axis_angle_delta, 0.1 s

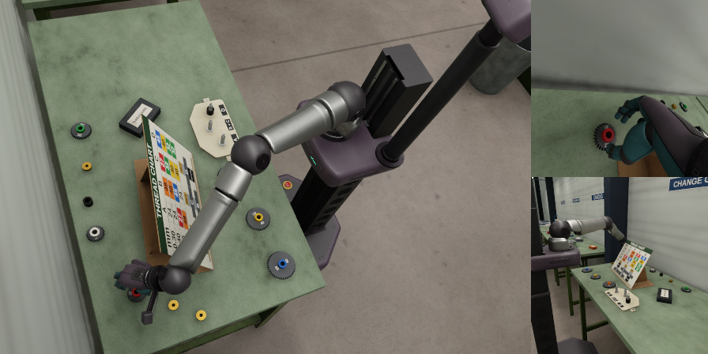R 740 241 57, 0 0 -100, 77 -64 0, 47, tips 15 16 124, 24 78 126, 6 78 125, -10 40 66, -22 39 60. Base. Camera 717 567 1335, -32 -37 -87, -91 36 18

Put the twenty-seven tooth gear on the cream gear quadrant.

position: -0.1 0.1 -2.3; rotation: -0.47 0.75 0.46 0.1; gripper: 3.8; thumb: 0.0 0.4 0.0; index: 0.0 -0.6 0.0; middle: 0.0 -0.5 0.0; ring: 0.0 0.0 0.1; little: 0.0 -0.1 0.0
base: 0.0 0.0 0.0
